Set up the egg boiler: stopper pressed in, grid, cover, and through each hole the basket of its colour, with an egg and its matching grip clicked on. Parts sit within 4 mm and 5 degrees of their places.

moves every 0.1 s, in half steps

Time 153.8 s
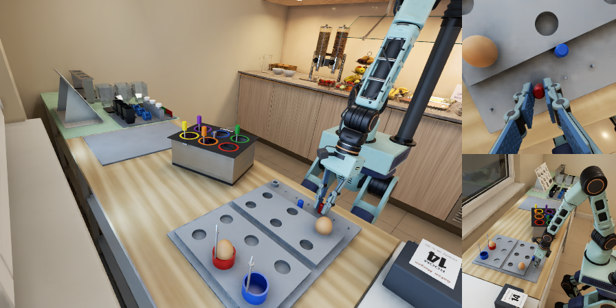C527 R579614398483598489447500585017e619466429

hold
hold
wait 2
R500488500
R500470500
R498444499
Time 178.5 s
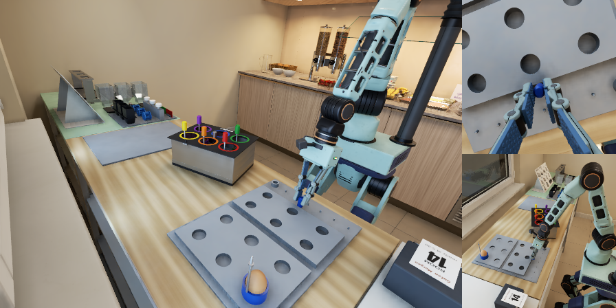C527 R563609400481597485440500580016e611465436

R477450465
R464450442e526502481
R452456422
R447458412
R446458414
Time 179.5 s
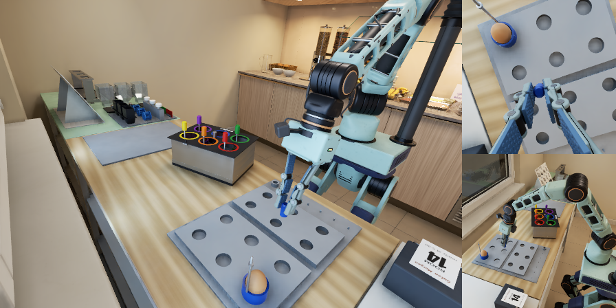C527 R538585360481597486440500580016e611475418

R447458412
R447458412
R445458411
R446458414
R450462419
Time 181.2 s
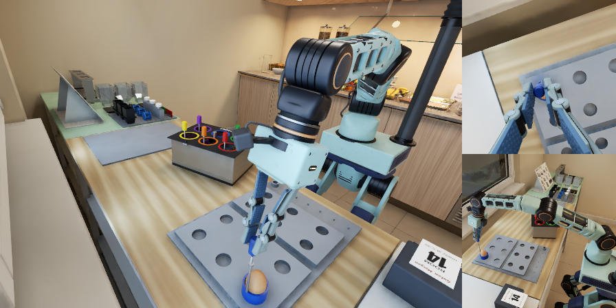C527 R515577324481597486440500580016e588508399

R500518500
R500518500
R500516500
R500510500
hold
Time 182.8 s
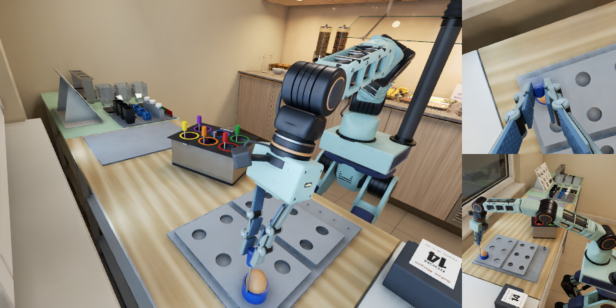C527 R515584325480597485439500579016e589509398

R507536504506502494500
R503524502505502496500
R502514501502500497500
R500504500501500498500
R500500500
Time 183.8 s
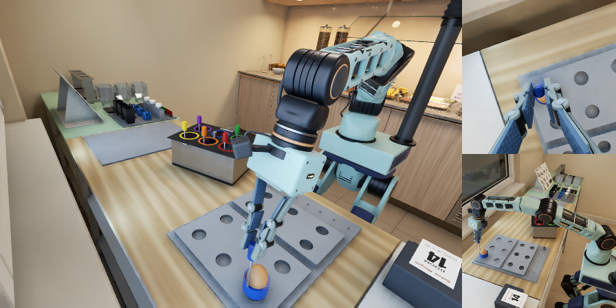C527 R515579324480597485440500580016e589508398

R500486500
hold
hold
hold
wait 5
R500498507
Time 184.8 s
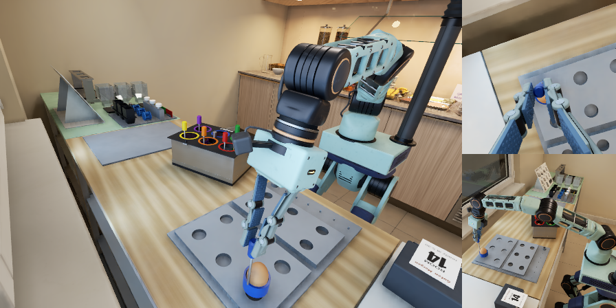C527 R515578324480597485440500580016e589508399

R498494515
R496488526500498500500
R494482539500496500500
R492476554500496500500
R492470566501496498500
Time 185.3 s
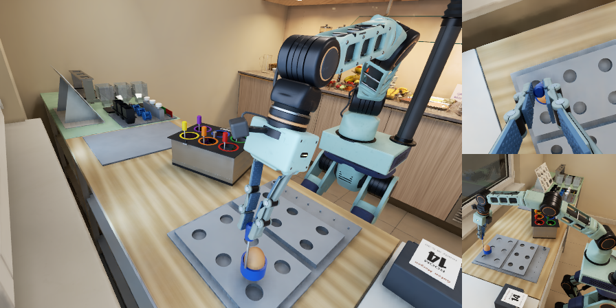C527 R514575333480597484438500578016e592498403

R489466578503496499500
R487464584502494501500
R487462589500494500500
R486460590501494498500
R486462590503494499500
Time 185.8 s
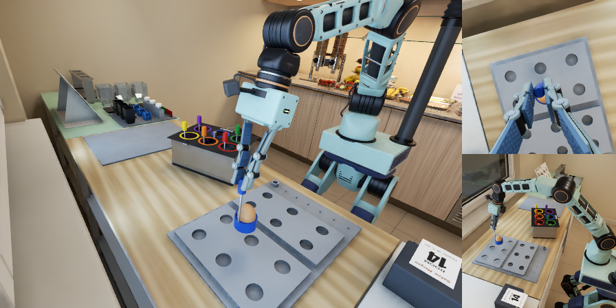C527 R511566353481597483434500575016e595482417

R487462589503494499500
R486462586501494498500
R485462587500496500500e510470544
R487462589500496500500e511472542
R488462587503494499500
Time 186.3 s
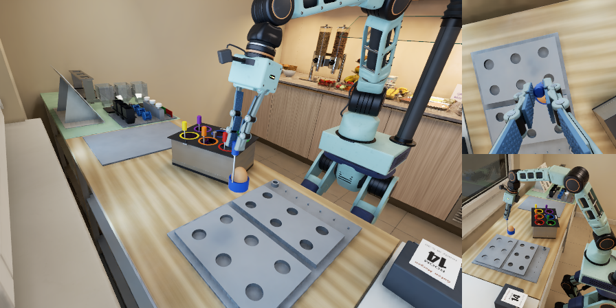C527 R507555380482597482430500571016e597472430

R487462589503494499500
R487464589500494500500
R487462589500494500500
R486462586501494498500
R485462587503494499500
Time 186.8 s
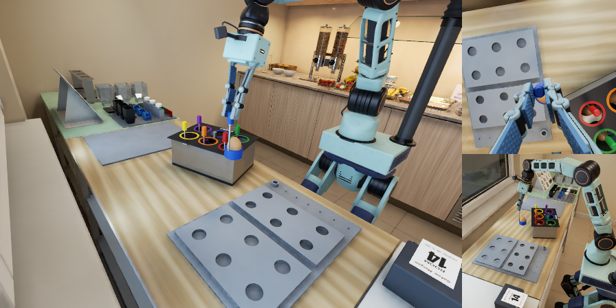C527 R503544404484597481425500567016e598466442

R487462589502494501500
R488462590500494500500
R487462589500496500500
R485464587500494500500
R488464587500494500500
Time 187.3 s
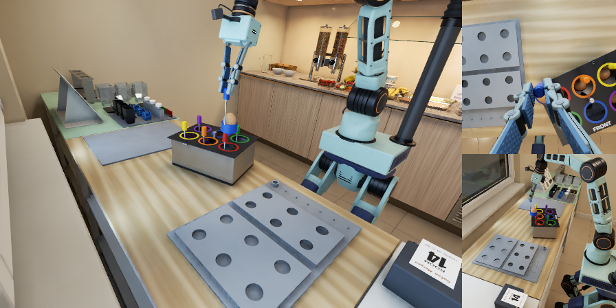C527 R499534428484597480422500562016e598464452

R487464589502494501500
R488466587502494501500
R487476589501494498500
R485486592501494498500
R486504586502494501500
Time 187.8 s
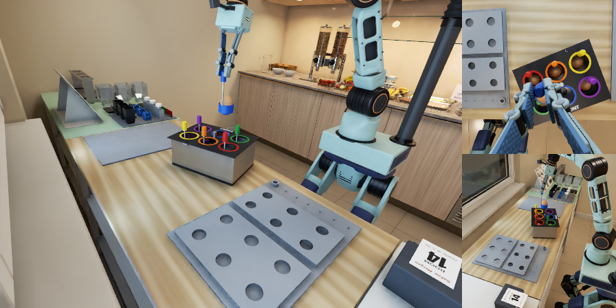C527 R496527453486597479418500558016e593465458

R489522578502496501500
R491544563500496500500e481508507
R492560550
R496570533502498501500
R496570521
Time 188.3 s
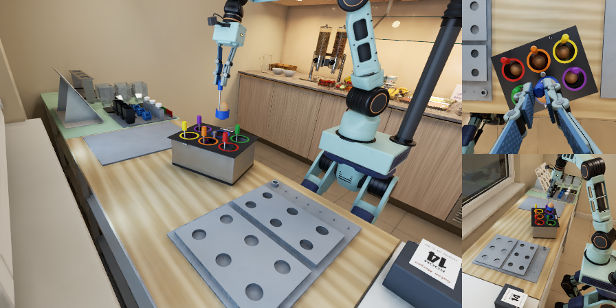C527 R493539469486597478416500555016e588467461

R498560511
R500548504
R502532501
R500518500
R500506500
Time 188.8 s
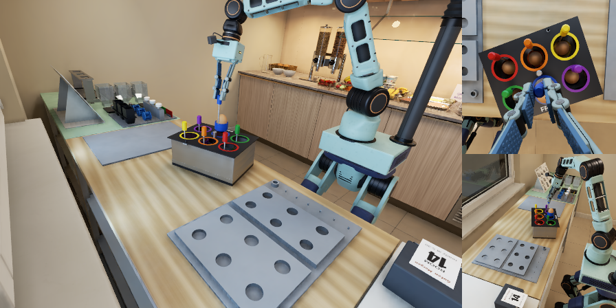C527 R493551470486597479416500555016e586468461

hold
hold
hold
hold
R498510496
R494524494498498499500
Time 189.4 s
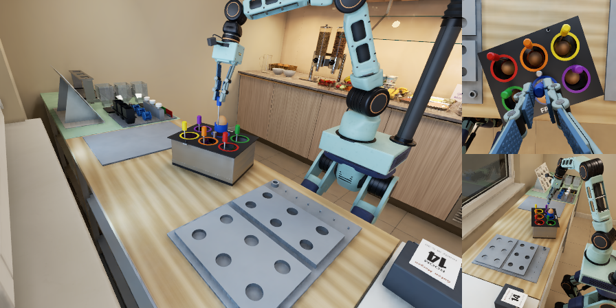C527 R493552470486597479416499555016e586468461

R496544495
R497560501
R499568502
R500566500
R501552498
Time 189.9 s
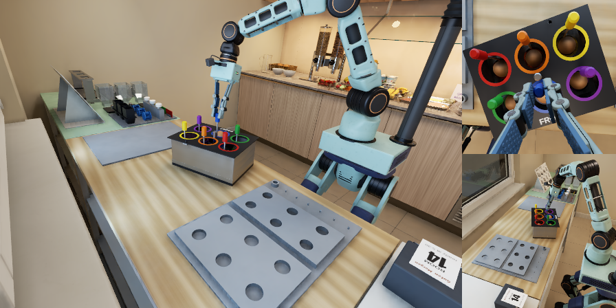C527 R492570469487597478416501554016e581471460

R500538500
R499528502
R502522501e491508492
R503510499
hold
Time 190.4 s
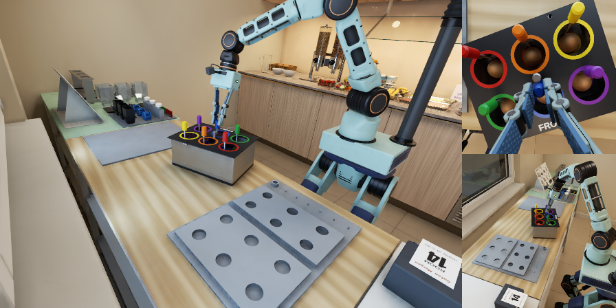C527 R492575470486597478416500554016e578473459

R500504500
hold
R500504500500500500513
hold
hold
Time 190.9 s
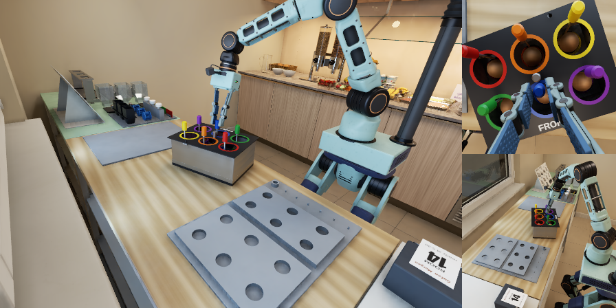C527 R492576470486597478416500554023e578473459

hold
R501496498
R500488500
R500476500
R503456507502500497500
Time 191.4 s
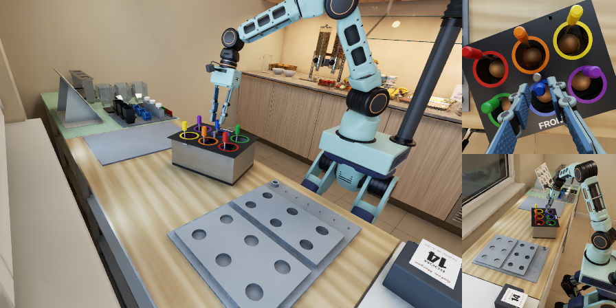C527 R492572470486597478416500554030e579472459

R508440514506498494540
R519434533514496492540
R528438549522494488540
R531444552523492486540
R526454549522494488540
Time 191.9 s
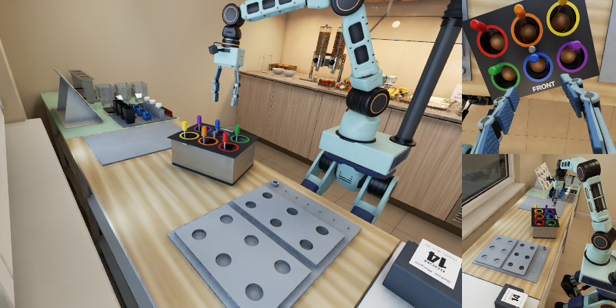C527 R498555480496600494413500550076e583469459

R520468536515496491540
R512482519509498494540
R504494509505498496540
R501498503
hold
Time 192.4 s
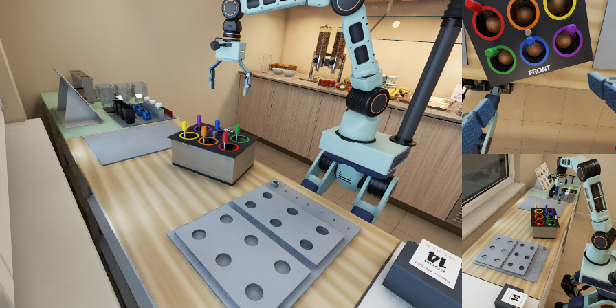C527 R501552485500600500412500548137e584469459

hold
hold
hold
hold
hold
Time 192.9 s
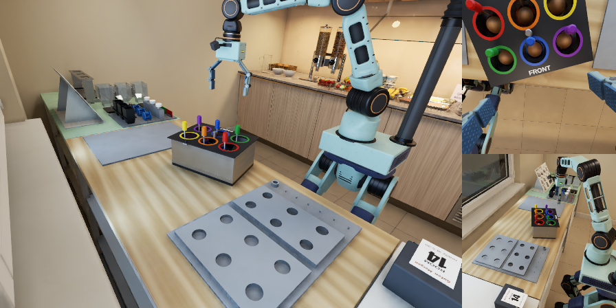C527 R501552485500600500412500548137e584469459

hold
hold
hold
hold
hold
